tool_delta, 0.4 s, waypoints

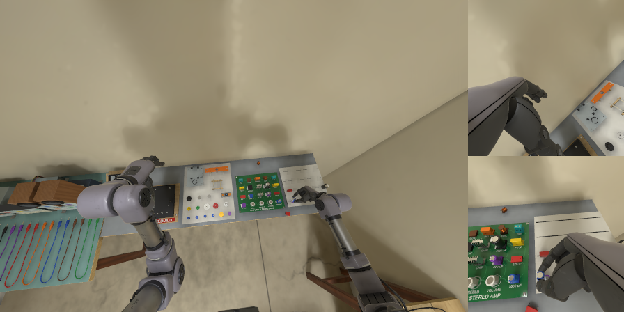R 329 847 156, -55 80 -24, 26 44 86, 3, tips 14 33 124, 21 57 126, 5 45 63, -12 43 55, -28 40 51. L -290 556 178, -7 100 6, -5 5 -100, 96, tips 15 12 123, 26 -105 124, 5 -106 125, -16 -106 122, -40 -102 103. Base. Head -6 64. Camera 930, 0 90 43, 100 0 0

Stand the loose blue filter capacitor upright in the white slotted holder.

R517517484493506492497t503511497i499489495m500500500r500500500l500500500 Lt500500500l500500500 B500500500
